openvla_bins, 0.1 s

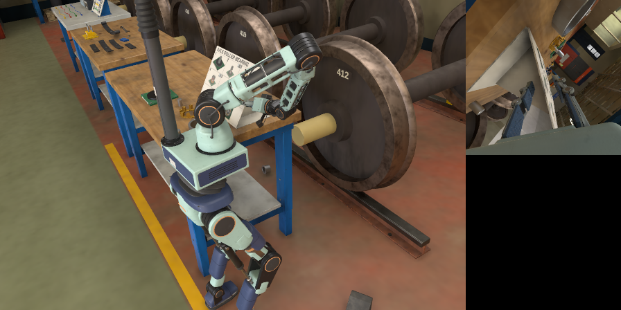R 54 -238 1760, -56 -20 81, -80 -12 -59, 48. Base. Camera 1730, -9 -83 -55

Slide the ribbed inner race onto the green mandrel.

124 126 133 128 128 128 89 128 128 128
